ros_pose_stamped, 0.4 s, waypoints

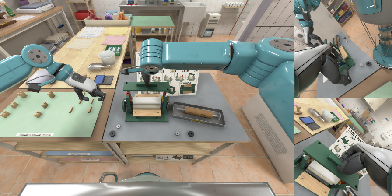R 503 -1 244, 0 0 -100, 100 -1 0, 10, tips 16 33 124, 22 58 125, 5 59 126. L 414 231 222, 0 0 -100, 1 100 0, 23, tips 16 -21 107, 17 -73 108, 6 -43 74. Base. Head 0 50. Camera 116 0 595, 64 0 -77, 0 -100 0
right_pose: {position: {x: 0.5030, y: -0.0007, z: 0.2440}, orientation: {x: 0.710, y: 0.704, z: 0.001, w: 0.001}}
right_gripper: {position: 0.0104}
right_thumb: {thumb_x: 0.0156, thumb_y: 0.0330, thumb_z: 0.1240}
right_index: {index_x: 0.0218, index_y: 0.0579, index_z: 0.1252}
right_middle: {middle_x: 0.0048, middle_y: 0.0589, middle_z: 0.1256}
left_pose: {position: {x: 0.4136, y: 0.2307, z: 0.2219}, orientation: {x: -0.003, y: -1.000, z: -0.002, w: 0.001}}
left_gripper: {position: 0.0227}
left_thumb: {thumb_x: 0.0161, thumb_y: -0.0207, thumb_z: 0.1066}
left_index: {index_x: 0.0168, index_y: -0.0734, index_z: 0.1078}
left_middle: {middle_x: 0.0062, middle_y: -0.0435, middle_z: 0.0741}
base: {forward: 0.0000, left: 0.0000, turn_left: 0.000}
head: {pan: -0.001, tilt: 0.874}

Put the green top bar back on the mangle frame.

right_pose: {position: {x: 0.5042, y: -0.0002, z: 0.2353}, orientation: {x: 0.716, y: 0.698, z: -0.005, w: 0.014}}
right_gripper: {position: 0.0000}
right_thumb: {thumb_x: 0.0196, thumb_y: 0.0550, thumb_z: 0.1150}
right_index: {index_x: 0.0203, index_y: 0.0430, index_z: 0.1189}
right_middle: {middle_x: 0.0049, middle_y: 0.0502, middle_z: 0.1217}
left_pose: {position: {x: 0.4133, y: 0.2308, z: 0.2217}, orientation: {x: -0.003, y: -1.000, z: -0.002, w: 0.001}}
left_gripper: {position: 0.0230}
left_thumb: {thumb_x: 0.0161, thumb_y: -0.0205, thumb_z: 0.1067}
left_index: {index_x: 0.0163, index_y: -0.0734, index_z: 0.1077}
left_middle: {middle_x: 0.0062, middle_y: -0.0435, middle_z: 0.0742}
head: {pan: -0.003, tilt: 0.874}
